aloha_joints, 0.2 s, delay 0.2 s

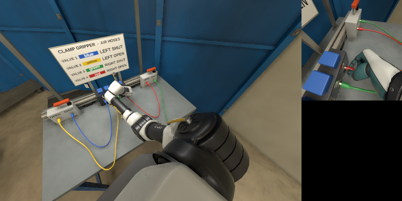R joints 34 5 60 -27 -76 123, 617 -373 68, 58 5 -81, -29 -92 -26, 1, tips 17 35 124, 16 58 126, 7 45 63, -10 43 56, -22 42 51. Torso joints 438. Base. Head -48 49. Camera 48 -63 687, 43 -49 -76, -74 -67 0
[0.596, 0.086, 1.051, -0.479, -1.318, 2.144, 0.01, 0.017, 0.035, 0.124, 0.016, 0.058, 0.126, 0.007, 0.045, 0.063, -0.010, 0.043, 0.056, -0.022, 0.042, 0.051, 0.438, 0.000, 0.000, 0.000, -0.839, 0.856]

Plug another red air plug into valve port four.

[0.589, 0.087, 1.060, -0.477, -1.329, 2.140, 0.07, 0.017, 0.030, 0.124, 0.016, 0.063, 0.126, 0.007, 0.045, 0.063, -0.010, 0.043, 0.055, -0.022, 0.041, 0.051, 0.438, 0.000, 0.000, 0.000, -0.839, 0.856]
